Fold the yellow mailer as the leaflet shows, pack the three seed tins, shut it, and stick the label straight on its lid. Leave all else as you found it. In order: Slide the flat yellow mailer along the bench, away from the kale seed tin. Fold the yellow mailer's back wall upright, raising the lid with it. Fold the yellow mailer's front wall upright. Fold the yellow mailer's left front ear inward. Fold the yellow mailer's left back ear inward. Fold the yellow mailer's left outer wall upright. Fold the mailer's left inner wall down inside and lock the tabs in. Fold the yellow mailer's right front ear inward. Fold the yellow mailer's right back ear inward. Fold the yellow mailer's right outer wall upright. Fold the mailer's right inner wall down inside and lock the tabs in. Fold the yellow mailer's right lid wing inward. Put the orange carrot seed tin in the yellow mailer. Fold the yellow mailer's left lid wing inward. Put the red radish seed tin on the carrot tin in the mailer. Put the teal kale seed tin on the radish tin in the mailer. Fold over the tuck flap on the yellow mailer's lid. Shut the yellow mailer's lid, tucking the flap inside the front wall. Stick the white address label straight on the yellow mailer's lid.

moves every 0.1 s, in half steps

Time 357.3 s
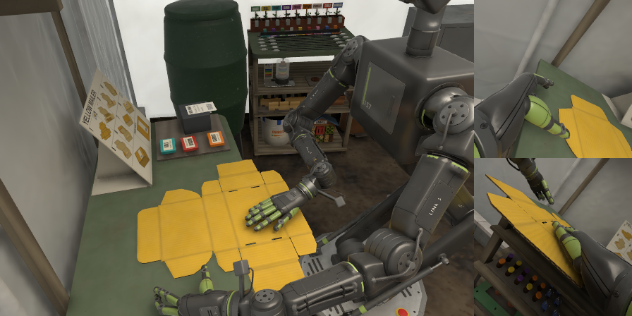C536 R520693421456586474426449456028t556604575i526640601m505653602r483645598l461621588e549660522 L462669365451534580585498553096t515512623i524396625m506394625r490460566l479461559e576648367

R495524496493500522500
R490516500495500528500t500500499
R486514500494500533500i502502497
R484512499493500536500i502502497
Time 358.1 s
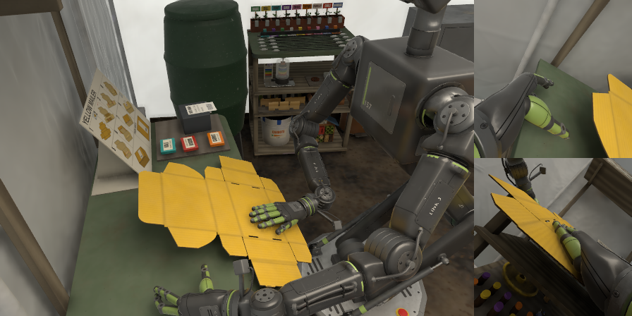C536 R515695420427560467452421462029t555604574i527643598m505653602r483645597l460622586e555663519 L461669366451534580585498553096t515512623i524396625m506394625r490460566l479461559e576648367

Rt502499500i502502496l500501497 L494496541
Ri501502496l500501497 L490496553
R498502504t501499500i501503495l500501497 L490496556499500503500
R501502504504502492500i501503494m499500500l500501496 L493496549
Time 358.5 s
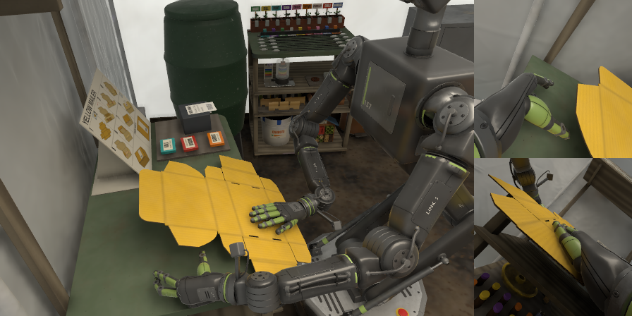C536 R515695420427560467452421462030t555604574i528644597m505654602r483645597l460623585e555663519 L459669377451534580585499553096t515512623i524396625m506394625r490460566l479461559e577651370

R505500504506502484500i501504493l499502495e493496507 L494498541e502506506
R509498506506502474500t502499501i499501498m499500500r499499501 L498496521
R512496506508502465500t503499501i499498503l500500501 L500496507
R513492508510502462500
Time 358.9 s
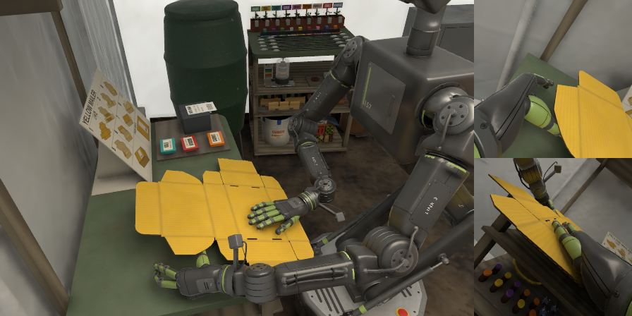C536 R518695420441575470437434459032t557603574i527645594m504655600r482647595l460624582e554663521 L458669381450534580585499553096t515512623i524396625m506394625r490460566l479461559e577652371

R513488508513502462500t500500501i499497504r500498502e485490506
R513484508514502461500i500499502r500497503l500499502e478486500
R511484509515500463500t500500499i500499502m500498502r500497504e479486498
R511490509515500465500i500498502e481488494
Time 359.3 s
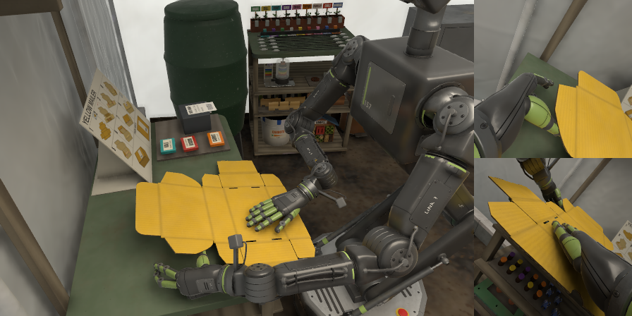C536 R522692422461589477424455454032t557603574i527645595m504656598r482647595l460623585e551660521 L458669381450534580585499553096t514512623i524396625m506394625r490460566l479461559e577652371

R508500509514500471500t499501500m500496504r499496505 Lt502501500
R506510508513500474500m500495505r499495506
R506518508513500476500i499497503r499494506 Lt503501500
R506522508514500478500m500493508l500501499 Lt504501500
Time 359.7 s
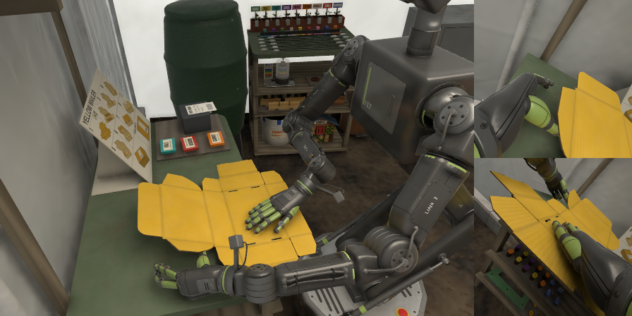C536 R523691422472595483419468451033t556604574i527646593m504657596r482648594l460624584e548659520 L459669381450534580585500553096t512512623i524396625m506394625r490460566l479461559e577652371

R506522508512500479500i500497504m500492510r500494507 Lt505501500
R505524507i500495507m500491511r500494507 Lt506501500
R503524508509500484500i500494508r500491510l501499501
Rm501489513r500492509 Lt506501500
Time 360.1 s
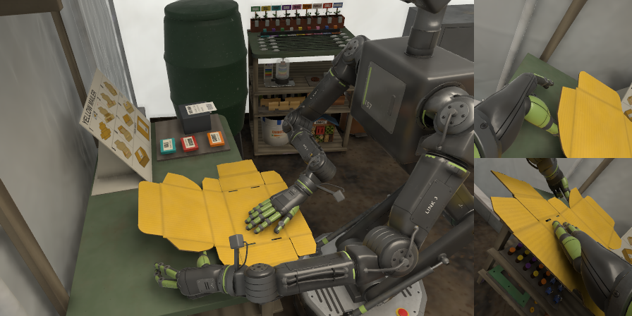C536 R524691423474595484418469451034t556604574i526647592m504658596r482648593l460624584e548659519 L459669381450534580585500553096t513512623i524396625m506394625r490460566l479461559e577652371

Rm501489513 Lt506501500
R503526508i501493508m501488514r501492509l500499501 Lt507501500
Ri501492509m501487514r501492510l500498502 L501492502502500499500
Ri501492510m501488513r501491510 L506478505506504501500
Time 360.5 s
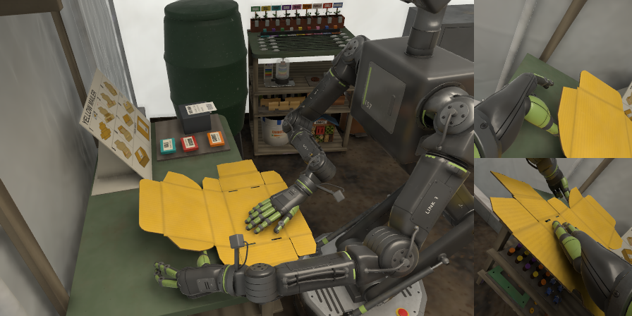C536 R523691422473595484419469451033t556604574i527646594m504657597r482648594l460623585e548659519 L459667381451533581585500552096t514512623i524396625m506394625r490460566l479461559e577652371

Ri500490510m501488514r501490511 L511464512509508503500t507501500
Ri500490510m501488513r501489512 L513456523516514509500t508501500
Ri500490510m501487514r501489512l500499501 L516456533520518511500
Rm501487514r501488512 L520458540522522511500
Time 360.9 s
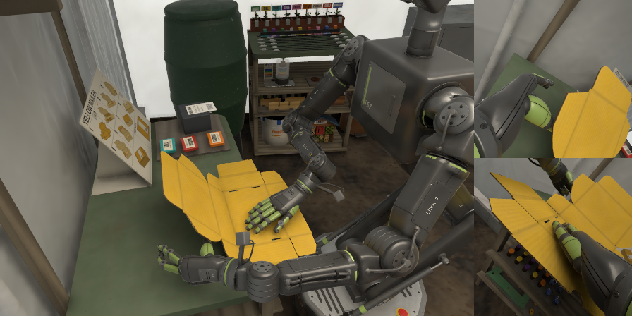C536 R523691422473595483419468451031t556604574i527645595m504656599r482646596l460622586e548659519 L462658387459520589591501542096t517511624i524396625m506394625r490460566l479461559e578653371

Rm501486515l500501500 L527460539520526508500
R506530508i500491510m501485515r501488512 L536466538511530502500t504503499
Ri500491510 L541474535502530499500t502503499
Ri500491510m501485515 L547484529494528499500t501504499
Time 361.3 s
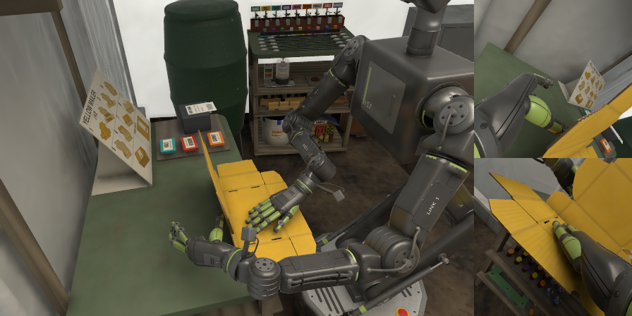C536 R523690422473595483419468451030t556604574i527644597m504655600r482645597l460623585e548659519 L471651395478513597598501522096t519511624i524396625m506394625r490460566l479461559e578653371

Ri500491509m501485514 L551496525489522498500
L552512520485514496500t499505498
L548526513481508496500t496504498
Rm501485514r501489511 L537532511476506497500t495504498
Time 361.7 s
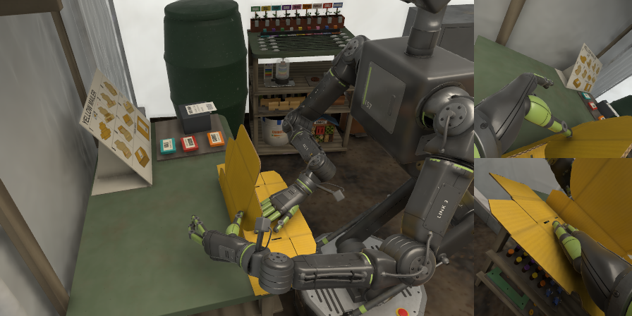C536 R523690422473595483419468451030t556604574i527643597m504654601r482645597l460623585e548659519 L482655399488526596599500512096t520512623i524396625m506394625r490460566l479461559e585654367

L526532509474504498500t495504498
Rm501484515 L516526506477502499500t495503499
R507534510512500482500 L511522505482500498500t496503499
R506534508508500487500 L508518504482500498500t495502499
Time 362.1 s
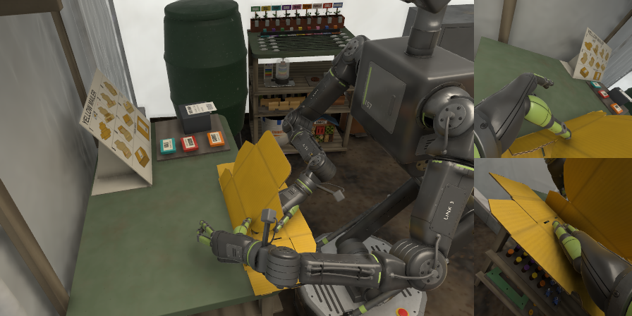C536 R523690422472594483419467452030t556604574i527643597m504654601r482645598l460623585e548659519 L486661399490541591599500511096t518514623i524396625m506394625r490460566l479461559e589654364

R505532507504500492500 L506520505479502498500t495502498
R502530506502500499500 L506522505472502498500t494501499
R502528506499500503500r501490509 L508520509464502498500
R502524506498500501500i500493506m501486513 L515516511462502497500t495500499
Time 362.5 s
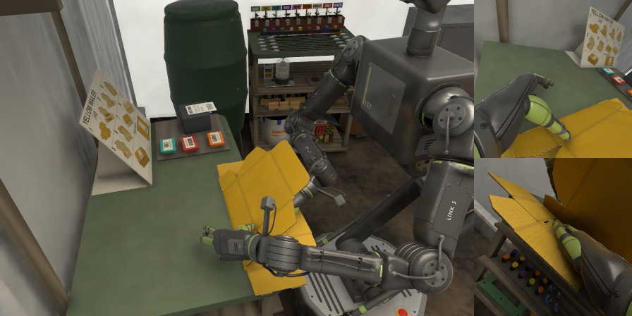C536 R522692422463590478422457454027t556604574i527641600m505651605r483642601l460623585e550660521 L488666400492561579600500510096t517516622i524396625m506394625r490460566l479461559e590652360

R503520505499500498500i500494505r501492507 L520516511463502499500t495498500
Rm501489510 L520520511473502499500t493498499
R505518507504500492500i499495504 L520526511483502500500e512498489
Ri499496504r501495505 L518530512490502500500t490502498
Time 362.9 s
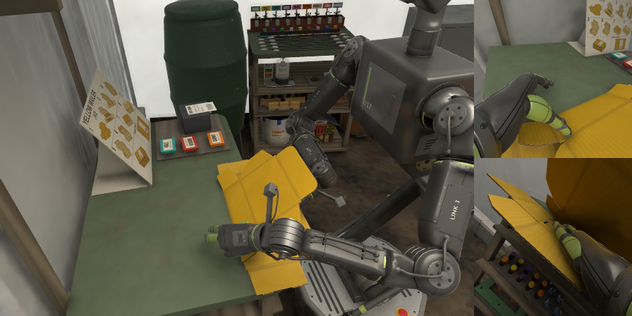C536 R521692421461589476424454454026t556604574i527639601m505649606r483641602l460623585e551661521 L491668401494573568600499509096t521511622i524396625m506394625r490460566l479461559e590649357

Ri499497504m500491508r500495504 L514530510t489504497
Ri499497503r500496504 L511524509t487504498
Ri499498502m500492507r500498502
Ri499499501m500493507r500499502 Lt484504497
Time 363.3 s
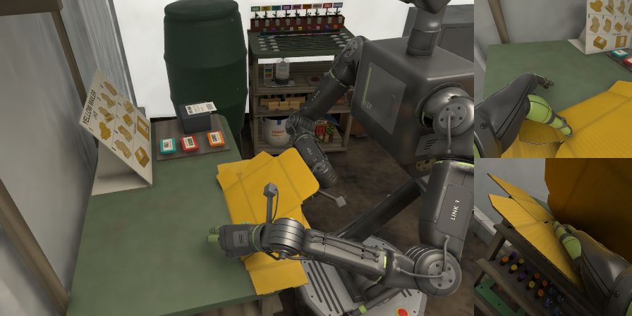C536 R522692421461589476424454454026t556604574i527640600m505650605r483642601l460623585e551661521 L491668401496574567600498509096t522511623i524396625m506394625r490460566l479461559e590648356

Ri499500500m500494506 Lt483503497
Ri499500500m500494506r500498502 Lt482503497
Ri499499501 Lt481503497
Rm500494506 L507520507t480503496
Ri499499502r500498502 L499508506502500506500t479503496
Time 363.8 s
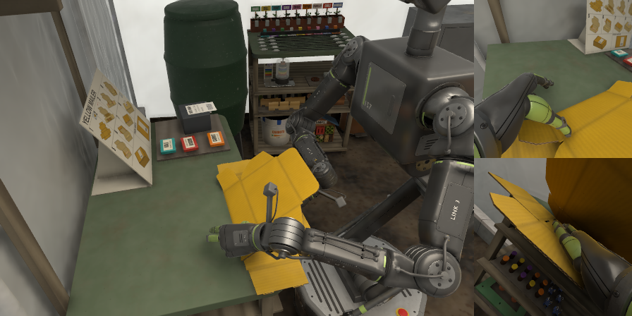C536 R522693422461589476424455454028t556604574i527642598m505652604r482644599l460623585e552661521 L491668401496574567600498509096t520510622i524396625m506394625r490460566l479461559e590648356

Rm500494506 L491496501510500508500t479503496
Ri499499501m500494506r500498502 L485492493523500508500t480502496
Ri499500501m500494506r500498502 L484490487532498507500
L485486486537498508500
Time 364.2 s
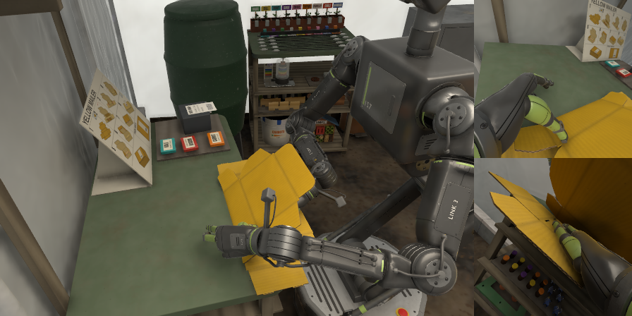C536 R522693422462589477423455454029t556604574i527643597m505653602r483644598l460623585e551661521 L489666401494563578600498510096t510516619i524396625m506394625r490460566l479461559e590650358

Rm500494506 L484480487537498508500t488497499
Ri500498502 L485474489537498508500t491497500
L484468491539498507500t494497501
L479462490539498507500t498498501
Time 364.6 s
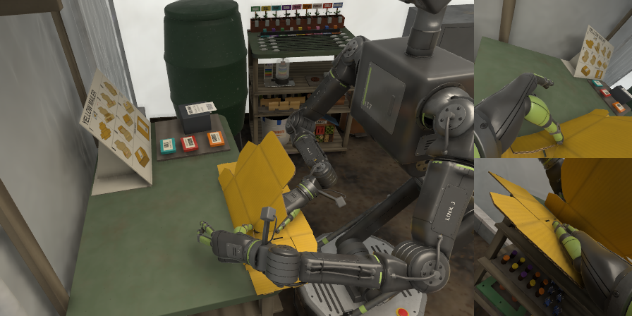C536 R522693422462589477423455454029t556604574i526644597m505653602r483645598l460623585e551661521 L485659399490538592599499512096t501514619i524396625m506394625r490460566l479461559e589653363

Ri500499501r500498502 L466458490538498505500
L449460486531494506500t503501500
L438470477519486504500t505502500
Rm499494506r500498503 L445488463506478501500t511500503
